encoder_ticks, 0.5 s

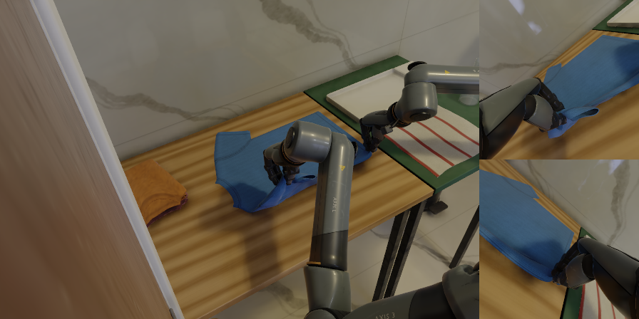R joints 59 48 -56 96 -137 73 -122, 602 -64 50, 0 0 -100, 100 1 0, 0, tips 14 39 124, 23 46 124, 6 52 125, -13 48 121. L joints 22 38 -18 117 27 -88 37, 589 226 99, 0 -1 -100, -100 0 0, 0, tips 16 -37 124, 24 -50 125, 6 -51 125, -13 -47 121. Torso joints 588. Base. Camera 21 593 766, 69 -30 -66, -47 -88 -10
2716,2590,1412,3137,491,2873,665,0,14,39,124,23,46,124,6,52,125,-13,48,121,2302,2484,1839,3378,2352,1046,2464,0,16,-37,124,24,-50,125,6,-51,125,-13,-47,121,588,0,0,2048

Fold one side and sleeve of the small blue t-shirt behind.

2715,2590,1412,3137,491,2873,665,0,22,74,107,22,29,114,6,41,119,-12,48,121,2309,2483,1839,3371,2354,1047,2462,0,21,-71,107,22,-30,115,6,-41,119,-12,-47,120,588,0,0,2048
